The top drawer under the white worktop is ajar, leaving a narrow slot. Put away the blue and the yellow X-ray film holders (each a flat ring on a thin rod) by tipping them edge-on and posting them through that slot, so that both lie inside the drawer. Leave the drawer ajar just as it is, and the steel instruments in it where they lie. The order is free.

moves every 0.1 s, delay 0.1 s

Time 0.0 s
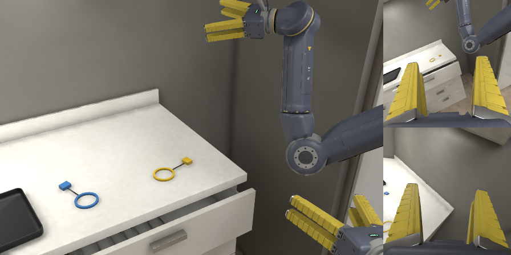C529 R514569530408507539535469588110e577645475 L562622397472507596594520526110e623686310

hold
R499505498499499500500
R497513496496498499500
R495519492491494497500
R493521489485490494500
R493520487481488491500
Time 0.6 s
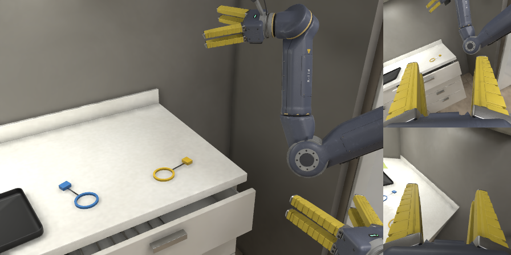C529 R513575528406513533529476593110e578646474 L562622397472507596594520526110e623686310

R493519485479487489460
R494521482479488488460
R493524480480489486460
R492530477482491483460
R491537477483494481468
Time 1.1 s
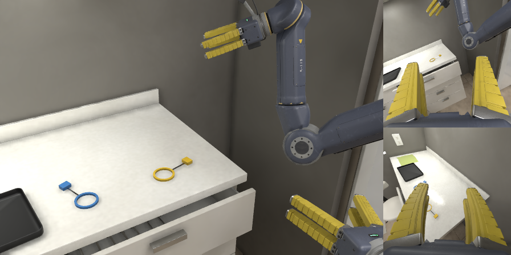C529 R509586519408540505508508599073e577642484 L562622397472507596594520526110e623686310

R491544477486499480500
R491548478490503481500
R492550481494506482500
R492552484497509484500
R492553488499512485500
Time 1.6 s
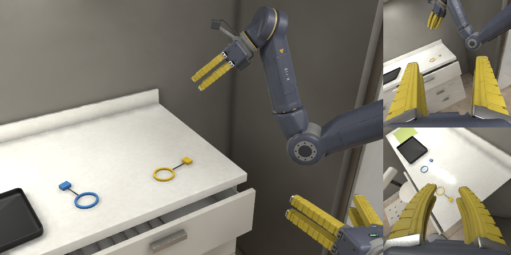C529 R505610508426567497517523596049e581646490 L562622397472507596594520526110e623686310

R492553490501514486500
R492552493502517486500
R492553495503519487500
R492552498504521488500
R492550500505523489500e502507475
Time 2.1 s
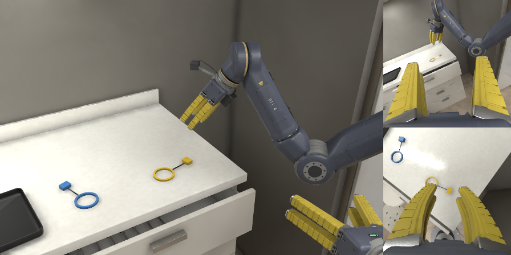C529 R500638504447583518549513586049e584654479 L562622397472507596594520526110e623686310

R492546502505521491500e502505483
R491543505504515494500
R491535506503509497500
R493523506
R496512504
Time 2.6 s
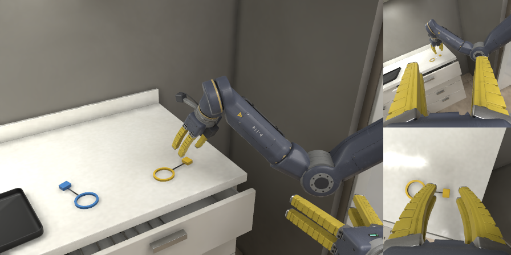C529 R496659506465587536571500570049e585657470 L562622397472507596594520526110e623686310

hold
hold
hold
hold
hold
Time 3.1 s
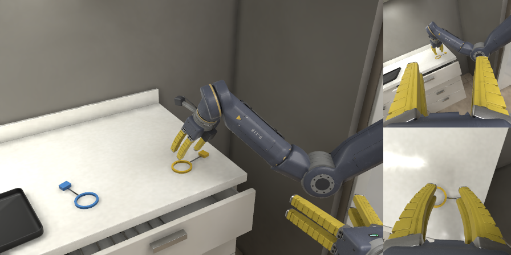C529 R495661506465586536571500570049e586658469 L562622397472507596594520526110e623686310

hold
R501500501
R507498505
R515496510500499500500
R525495516
R529495520500499499500
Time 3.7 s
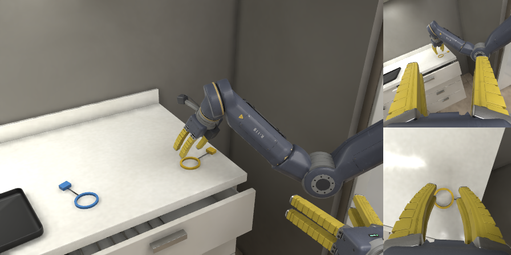C529 R498660508464586536571500571049e587659471 L562622397472507596594520526110e623686310

R521501518500499499500e512510516
R509506512
R502507506
hold
hold
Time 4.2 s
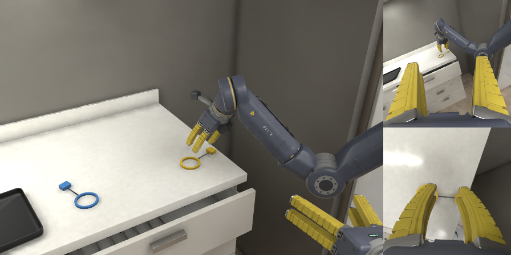C529 R507661516464587535570500572049e592664476 L562622397472507596594520526110e623686310

hold
R504499503
R510498506
R517497510
R520497512
R514501511499500500500
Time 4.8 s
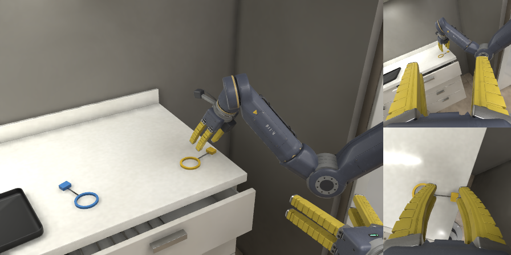C529 R510660518464587535570500572049e594665478 L562622397472507596594520526110e623686310

R506504508
R501504504
hold
hold
hold
R499504501
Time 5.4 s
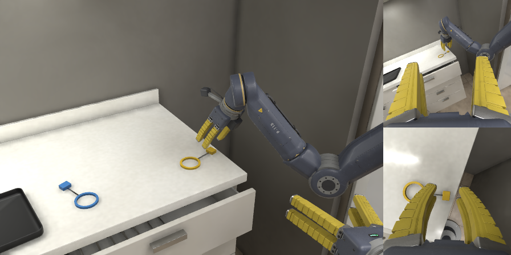C529 R514661521464587534570500572049e596667480 L562622397472507596594520526110e623686310

R497508502501501500500
R496513504
R495514505
R495514506
R495512504
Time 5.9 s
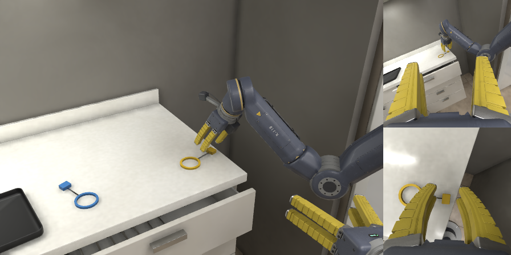C529 R513666523465587535571500571049e597668479 L562622397472507596594520526110e623686310

R497508503
R498505502
hold
hold
hold
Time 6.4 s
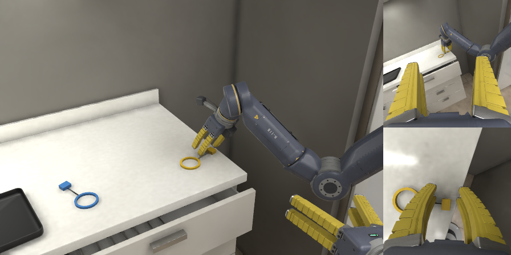C529 R511670524465587535570500571049e598668479 L562622397472507596594520526110e623686310

hold
R500500500500501500466
hold
hold
hold
hold
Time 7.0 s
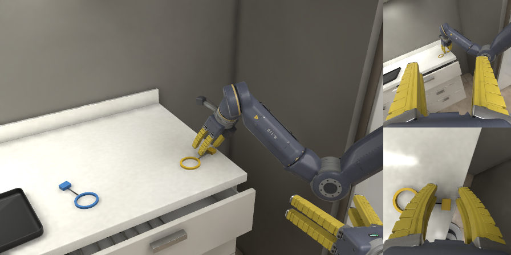C529 R511670524465587536571500570041e598668478 L562622397472507596594520526110e623686310

hold
hold
hold
R500495500
R500486499500500500492e497496507
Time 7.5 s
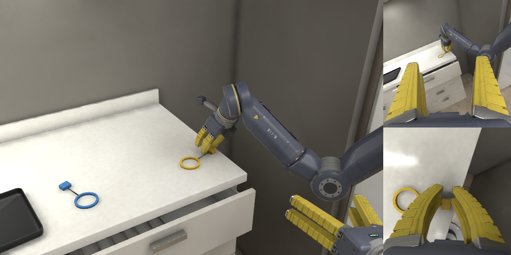C529 R511669524465587536571500570020e597668478 L562622397472507596594520526110e623686310

R501474496505501504500
R503463491512502509500
R505459483517504513500
R506462477520505515504
R507470473522505516500
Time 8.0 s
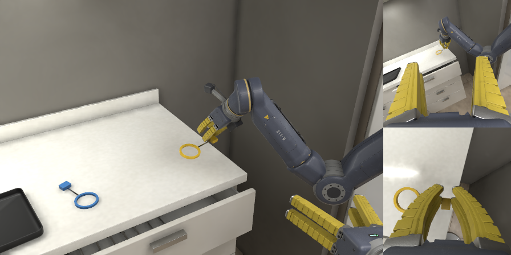C529 R512653520455573551574498567019e598669476 L562622397472507596594520526110e623686310

R509476468523505517500e530524483
R510483465522504518500
R511490462522504518500
R511497460522504518500
R511502459522504518500
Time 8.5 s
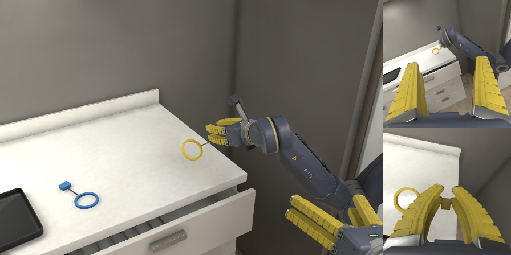C529 R518643502444533576580497560019e613680467 L562622397472507596594520526110e623686310

R511508461522503518500
R510513462522502517500
R510517465522502517500e522509510
R509520469522502518500
R507521475521502517500
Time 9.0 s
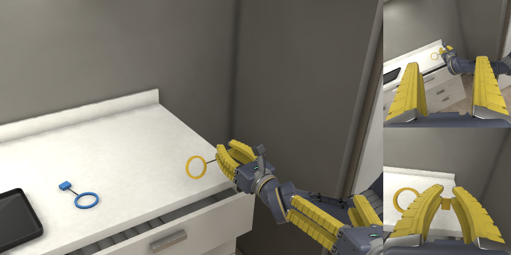C529 R523649483446484583583501555019e628688467 L562622397472507596594520526110e623686310

R506520481520502516500
R504516487516501513500
R502513493510500508500
R501508497505500504500
R500504499
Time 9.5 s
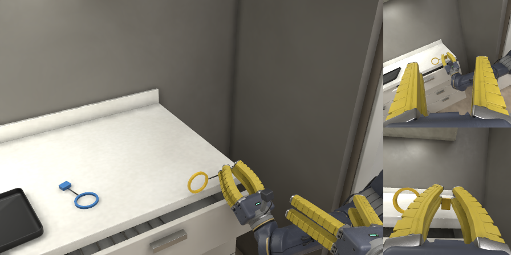C529 R526657475455451574584505555019e630688470 L562622397472507596594520526110e623686310

hold
R500500500
hold
R500502501
R501505501500501501500
R501512502
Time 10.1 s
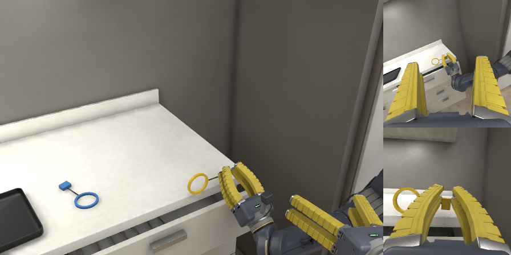C529 R526658475455450574584505554019e629688470 L562622397472507596594520526110e623686310

R500519502
R499522502
R498520502
R498515502
R499510502
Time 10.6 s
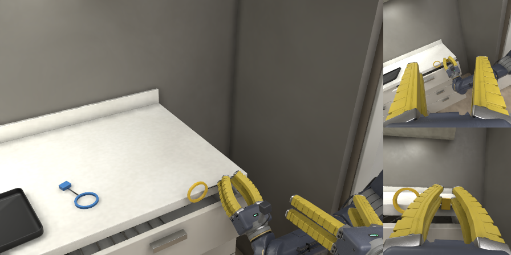C529 R526667476456449574584506554019e629688469 L562622397472507596594520526110e623686310

R500506501
hold
R500500500500500500521
hold
hold
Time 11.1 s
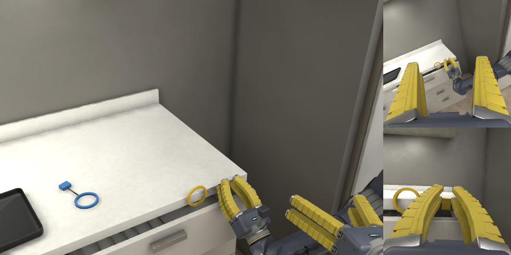C529 R525670477456450574584506554019e629688469 L562622397472507596594520526110e623686310

hold
hold
hold
hold
hold
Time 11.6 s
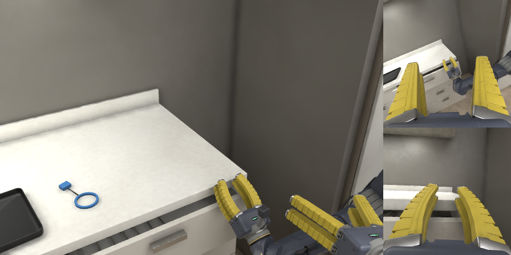C529 R525670477456450574584506554041e629688469 L562622397472507596594520526110e623686310

hold
hold
hold
hold
hold
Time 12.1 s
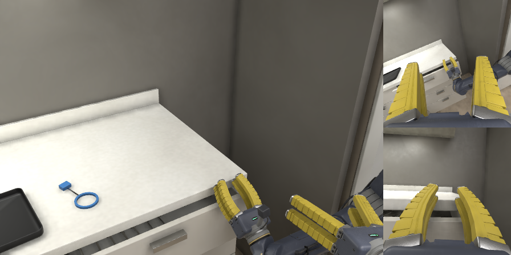C529 R525670477456450574584506554041e629688469 L562622397472507596594520526110e623686310

hold
hold
hold
R500492495
R499483490499499499500
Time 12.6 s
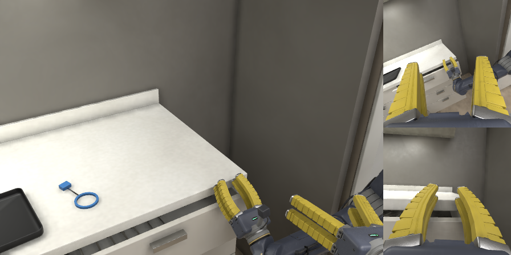C529 R525670477456450574584506554041e629688469 L562622397472507596594520526110e623686310

R490476484495494493500
R478473482491489486500
R467474481489485482500
R459477481489484481466e482492504
R452481482489484481500e472487503
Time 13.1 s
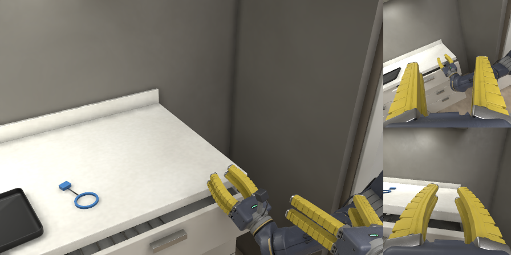C529 R518658469440466572577499564041e628688469 L562622397472507596594520526110e623686310

R447483483489484482500
R445487485489484483500
R445490487490485483500
R444493489490486483500
R443496490490486484500e456468508
